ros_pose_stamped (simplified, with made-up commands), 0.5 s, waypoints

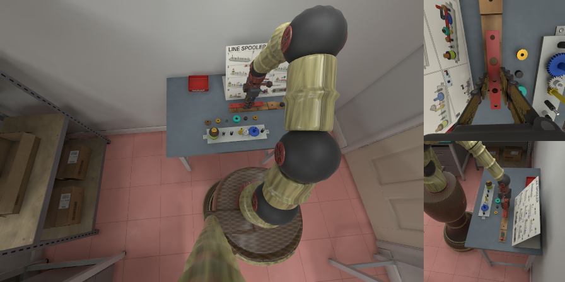R 586 -42 55, 0 0 -100, -100 -5 0, 27. Camera 35 189 900, 36 -2 -93, -4 -100 0
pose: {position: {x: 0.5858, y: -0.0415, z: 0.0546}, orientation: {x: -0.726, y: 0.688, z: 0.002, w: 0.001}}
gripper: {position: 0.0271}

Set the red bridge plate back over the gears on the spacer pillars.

pose: {position: {x: 0.5519, y: -0.0394, z: 0.1112}, orientation: {x: -0.726, y: 0.688, z: 0.003, w: 0.001}}
gripper: {position: 0.0190}
